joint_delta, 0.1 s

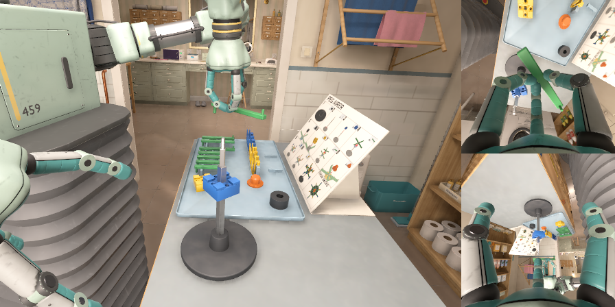R joints 78 81 -65 137 -94 79 80, 350 -233 268, 18 55 -82, -70 65 29, 142, tips 0 -82 147, 71 41 146, -71 41 146. L joints 104 37 -82 118 -126 134 99, 418 176 311, 5 12 -99, 39 91 13, 9, tips 0 18 145, 6 -8 141, -5 -8 141. Torso joints 429. Base. Camera 552 -400 471, -19 88 -43, 97 24 5

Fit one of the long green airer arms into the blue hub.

R500501500500501499499500t500499500i500499500m500500500 L517379491393502480457491t500477487i483514485m517514485 B500500500
